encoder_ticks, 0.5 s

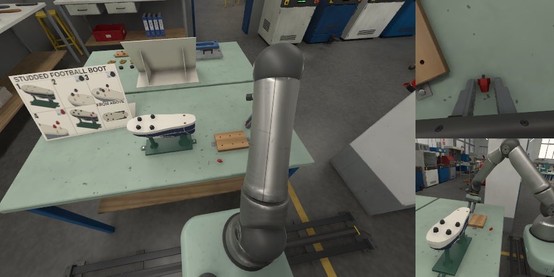R joints 9 38 -23 101 43 56 -129, 534 -165 16, 11 33 -94, 95 -31 0, 26. Torso joints 448. Camera 6 138 632, 60 -10 -79, -16 -99 0
2155,2483,1781,3197,2534,2684,580,26,448

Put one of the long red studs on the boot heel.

2156,2485,1782,3197,2533,2684,575,0,448
